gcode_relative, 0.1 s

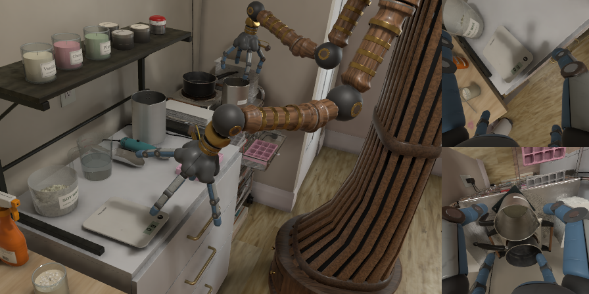R 581 -390 345, 14 -4 -99, 94 33 12, 158, tips 0 -89 178, 89 0 179, 0 89 178, -88 0 179. L 662 616 301, 46 -4 -89, -26 -96 -10, 195, tips 0 110 179, 146 0 157, 0 -109 179, -146 0 158. Camera 453 1532 992, 9 -86 -50, -99 -14 8

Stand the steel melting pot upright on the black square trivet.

M2
